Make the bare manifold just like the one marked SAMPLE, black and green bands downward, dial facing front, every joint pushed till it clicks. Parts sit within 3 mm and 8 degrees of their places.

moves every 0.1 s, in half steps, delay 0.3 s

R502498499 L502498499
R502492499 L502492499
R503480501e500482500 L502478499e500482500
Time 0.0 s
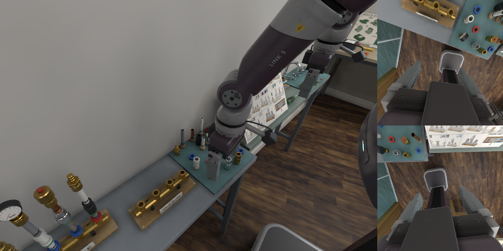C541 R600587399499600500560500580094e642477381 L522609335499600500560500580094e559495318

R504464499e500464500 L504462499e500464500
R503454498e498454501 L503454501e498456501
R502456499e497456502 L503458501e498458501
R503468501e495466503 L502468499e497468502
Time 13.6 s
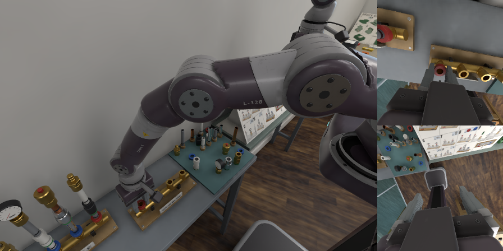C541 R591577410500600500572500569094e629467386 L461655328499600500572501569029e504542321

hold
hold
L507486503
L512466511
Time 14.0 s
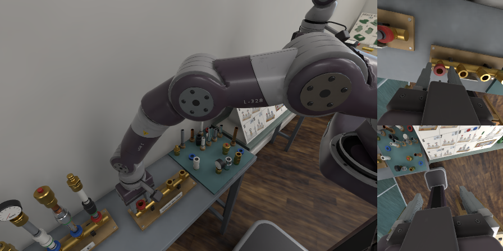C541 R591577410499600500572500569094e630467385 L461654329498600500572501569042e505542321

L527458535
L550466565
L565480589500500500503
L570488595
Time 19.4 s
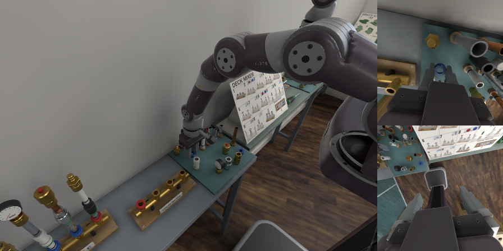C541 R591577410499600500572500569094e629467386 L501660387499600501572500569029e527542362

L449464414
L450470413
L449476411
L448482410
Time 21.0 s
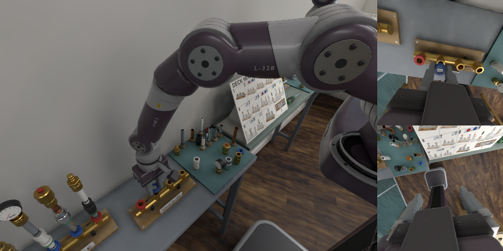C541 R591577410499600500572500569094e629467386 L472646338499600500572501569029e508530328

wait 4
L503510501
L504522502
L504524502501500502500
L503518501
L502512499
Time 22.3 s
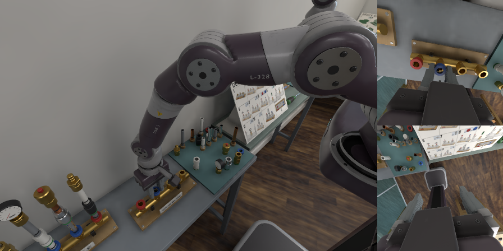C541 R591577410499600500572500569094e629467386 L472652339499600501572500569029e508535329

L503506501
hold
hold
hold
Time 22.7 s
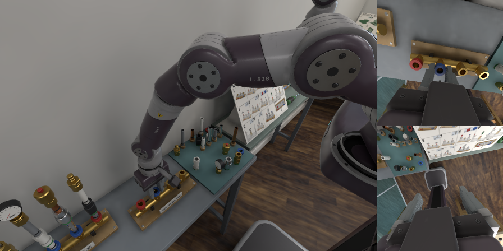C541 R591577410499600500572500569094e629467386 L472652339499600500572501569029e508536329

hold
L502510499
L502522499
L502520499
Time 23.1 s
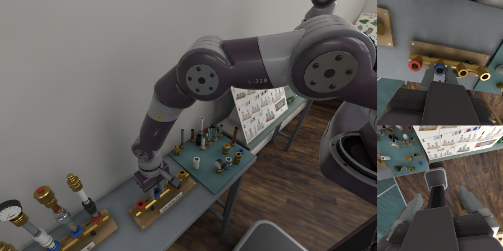C541 R591577410500600500572500569094e629467386 L472654339499600500572500569029e508537329

hold
hold
hold
L502508499
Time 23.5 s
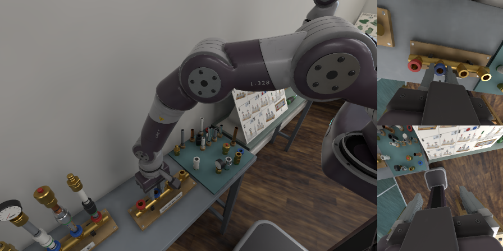C541 R592577410499600500572501569094e629467386 L472654339498600501572501569029e508538329

L502500499
L500496500
L500494500
hold
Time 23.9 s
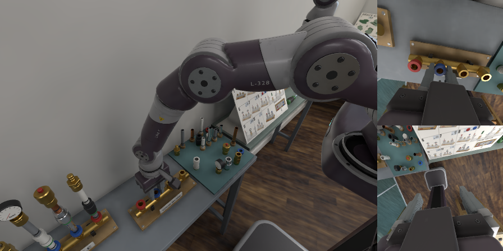C541 R592577410499600500572501569094e629467386 L472654339498600501572501569029e508538329

L500492500
hold
hold
L500492500498500501513
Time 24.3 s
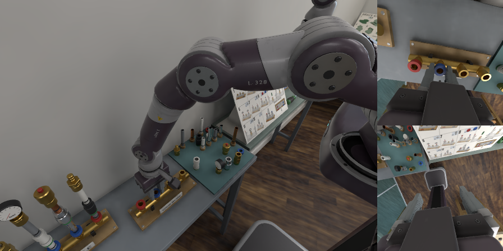C541 R591577410499600500572500569094e629467386 L472654339499600501572500569029e508537329

hold
L504496499
hold
L508488502
L514470507
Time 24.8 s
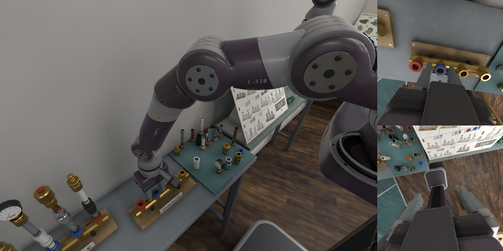C541 R591577410499600500572500569094e629467385 L471654339499600500572501569042e508537329

L536460522500508500500
Re498502501 L566464543500520500500e519446536
L587474556500528500503
L593482561500532500500
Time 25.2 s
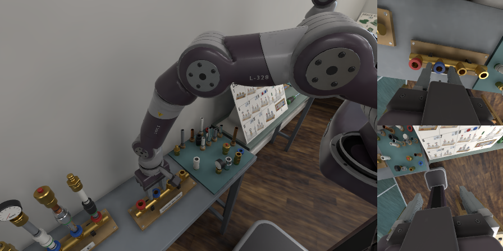C541 R591577410500600500572500569094e629467386 L472651339499600500572501569042e508534329

L594488560501532497500
L594492560501532497500
L593494558501532497500
L594496560500534500500
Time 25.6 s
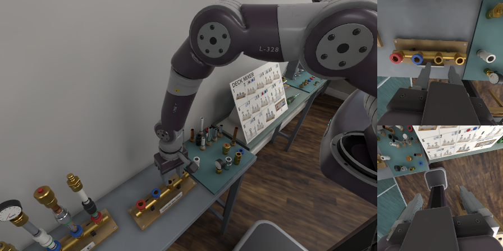C541 R591577410500600500572500569094e629467386 L488646350498600500583502556045e514524339

L595498562500534500500
L594502563501532497500
L594504560501532497500
L594506560502534499500
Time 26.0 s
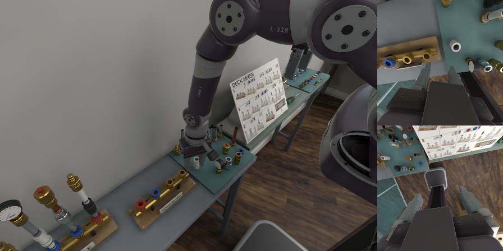C541 R591577410500600500572500569094e629467385 L506644363498600500594501535045e524520351

L593508561500534500500
L593510561499532498500
L593514561501532497500
L592520560502532499500
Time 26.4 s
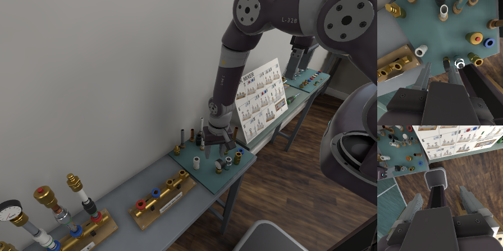C541 R591577410500600500572500569094e629467386 L525645376499600501599501512045e537520363

L587528556502532499500
L578534549502530499500
L560536537502522499500
L537536524502512499500
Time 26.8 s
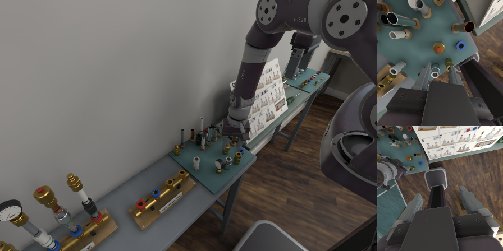C541 R591577410499600500572500569094e629467385 L544648389499600500599501489045e552523373

L517528511
L507514503502502499500
hold
hold
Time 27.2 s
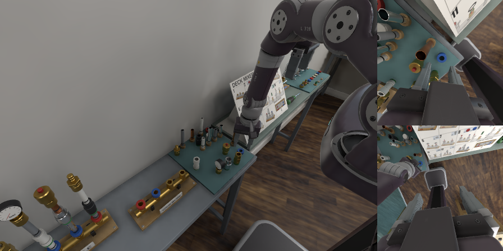C541 R591577410499600500572500569094e629467386 L557656397499600500596501473045e562531379

L501498497500500500500
hold
hold
hold
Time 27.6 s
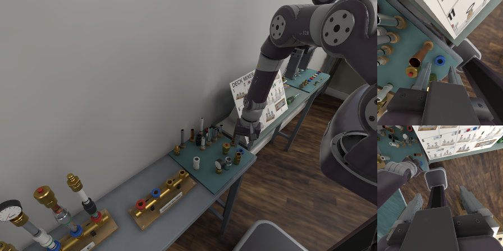C541 R591577410499600500572500569094e629467386 L557658398500600501596501472045e562533380

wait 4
L499514498
L499528498
L499538498
L499536498
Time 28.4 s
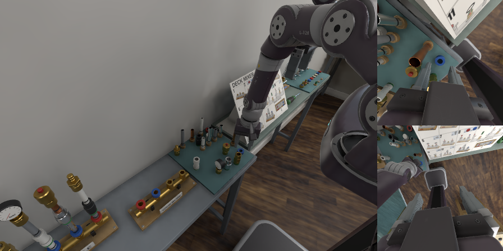C541 R591577410499600500572500569094e629467386 L557658398500600501596500472045e562533380

L499528498
L500518500
L502508499
hold
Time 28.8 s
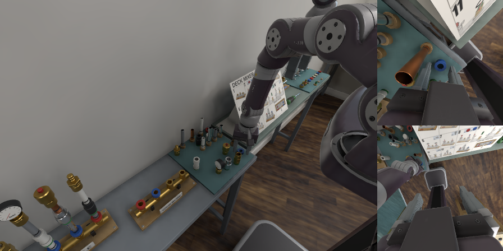C541 R591577410499600500572500569094e629467386 L557666398500600500596500472045e562540380

hold
hold
L501498497500500500460
L499498498500500500460
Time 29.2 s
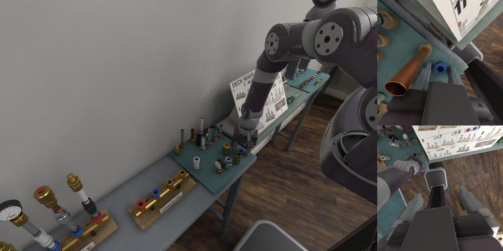C541 R591577410499600500572500569094e629467385 L557667398500600501596500472045e562542380

L499498498500500500466
hold
hold
L502500499
hold
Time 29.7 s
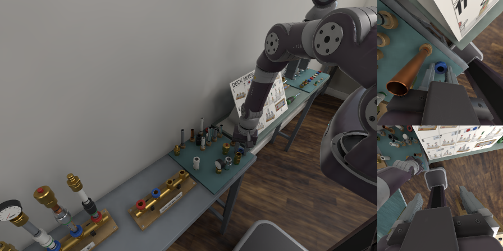C541 R591577410499600500572500569094e629467386 L557667398500600501596500472029e562542380

hold
L501498497
hold
hold
L501498497
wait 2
L497472495500498500500
L492444491500494500500
L472424480500484500500
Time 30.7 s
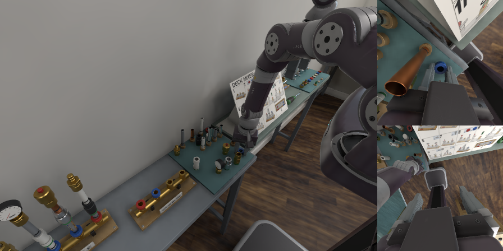C541 R591577410499600500572500569094e629467386 L557667397500600501596500472029e562542380

L454420466500474500500
L433426453500468500500
L422438446500466500500
L413450440498466501500
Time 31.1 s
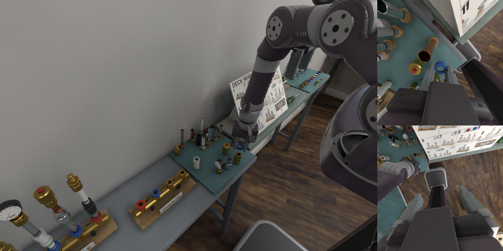C541 R591577410499600500572501569094e629467386 L553656395500600501598501480029e560533379

L411460437497466499500
L408470436497466499500
L408476436498468501500
L408480436499468503500
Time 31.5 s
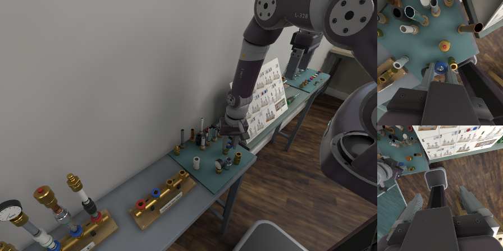C541 R591577410499600500572501569094e629467386 L537644384500600501600500504029e548520370

L407484434498466501500
L405490435498466501500
L402496435498466501500
L404502434499466503500
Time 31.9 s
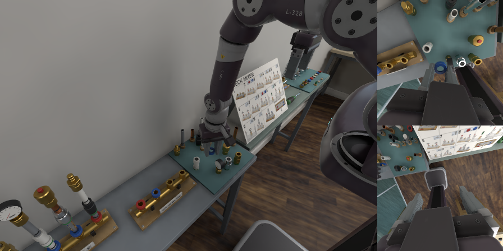C541 R591577410499600500572501569094e629467386 L518639371500600501596500527029e534515358

L405506435499468503500
L413516440499470503500
L426524448498472501500
L448530465498480501500
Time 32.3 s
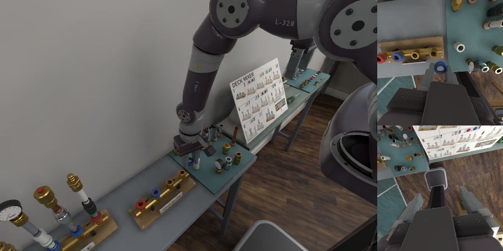C541 R591577410499600500572501569094e629467386 L498639358500600501587500549029e522516346

L472528480
L489518490
hold
hold
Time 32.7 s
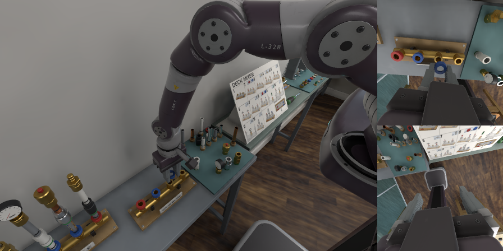C541 R591577410499600500572500569094e630467385 L484645348500600500578500563029e513524337

hold
hold
hold
L501498502
L502498503
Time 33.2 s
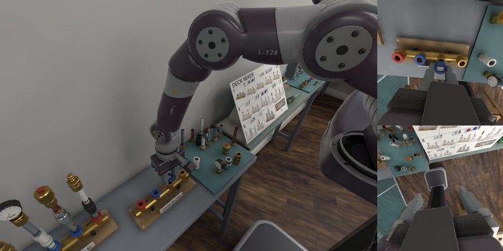C541 R591577410499600500572500569094e629467385 L483646348499600500578501563029e512526336

hold
hold
hold
hold
hold
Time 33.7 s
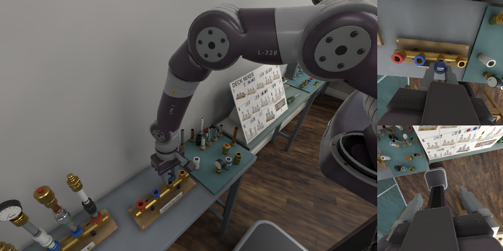C541 R591577410499600500572500569094e629467385 L483646348499600500578501563029e512526336

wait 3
L504508499
L504520499501500502500
L504524499
L503518501
L503512501
L502508499
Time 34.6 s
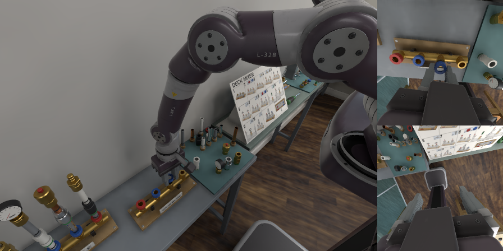C541 R591577410499600500572500569094e629467386 L483649348499600500578501563029e512528337

L502504499
L502502499
L503504501
L503504501
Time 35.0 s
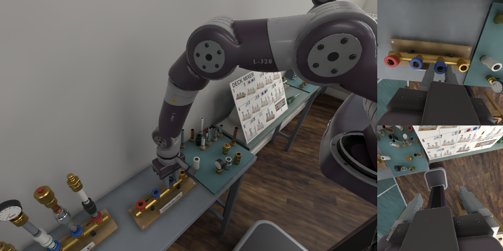C541 R591577410499600500572500569094e629467386 L483652348499600500578501563029e512531337

hold
hold
L502498499
hold
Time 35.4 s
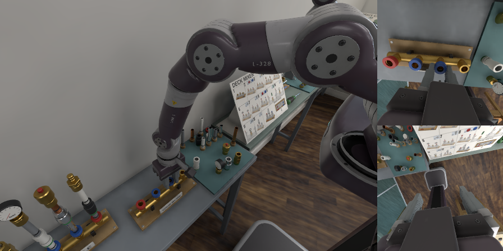C541 R591577410499600500572500569094e629467386 L483653348499600500578501563029e512532337

L502500499
L503512501
L503522501
L502518499
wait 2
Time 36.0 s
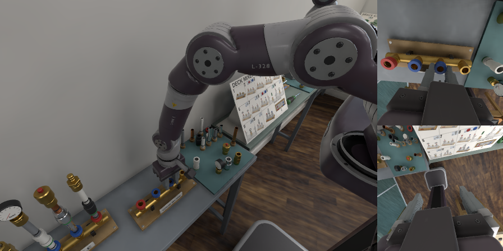C541 R591577410499600500572500569094e629467386 L483655348499600500578501563029e511534337

hold
L502506499
L502498499
L502494499
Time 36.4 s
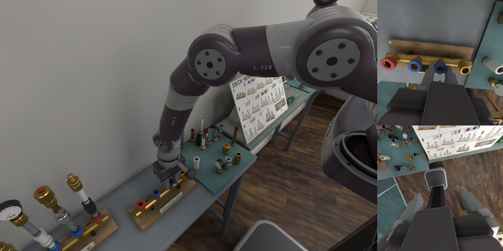C541 R592577410499600500572501569094e629467386 L483655348498600501578501563029e511534337

L502492499
hold
hold
hold
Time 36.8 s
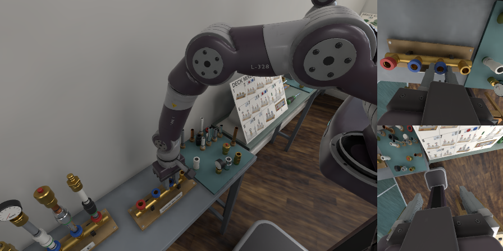C541 R591577410500600500572500569094e629467386 L483655348499600501578500563029e511534337

hold
L502492499500500500513
hold
L504496499
hold
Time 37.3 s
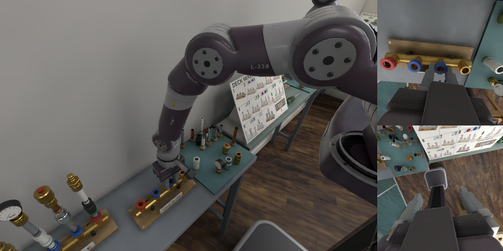C541 R591577410499600500572500569094e630467385 L483655348499600501578500563029e511534337

L503496501
L507476503
L515452509
L536442529500498500500
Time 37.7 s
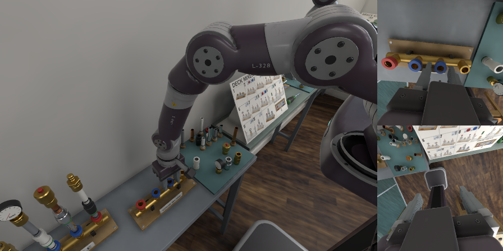C541 R591577410499600500572500569094e629467385 L483654348499600501578500563042e511533337

L559442550500498500488
L576452565500496500500
L580462572
L582472573499498498500
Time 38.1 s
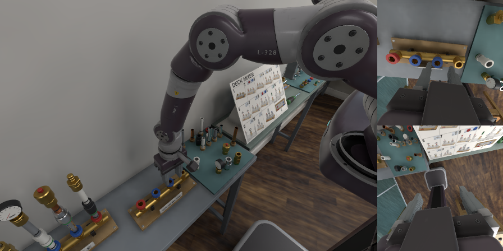C541 R591577410500600500572500569094e629467385 L486646351499600501577500563042e514525339

L583476572499498498500
L586480573501496497500
L584482574
L586486573502498499500
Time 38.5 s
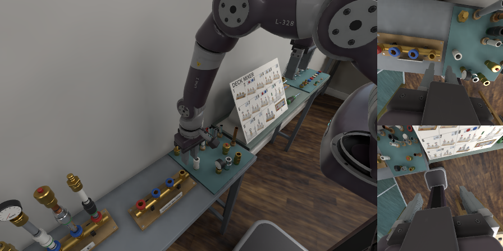C541 R591577410500600500572500569094e629467386 L502638365498600500576501565030e524516349

L584488574502496499500
L585492576
L585494576501498497500
L584496574501498497500
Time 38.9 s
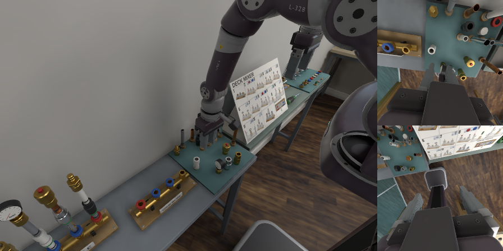C541 R591577410500600500572500569094e629467385 L518635381498600500575501566030e537512360

L584500574502496499500
L578506568
L571510561502498499500
L550516544
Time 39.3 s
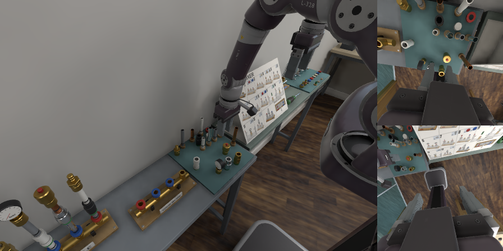C541 R591577410499600500572500569094e629467385 L535633396499600500573501568030e550513370

L531518525
L515512512
hold
hold
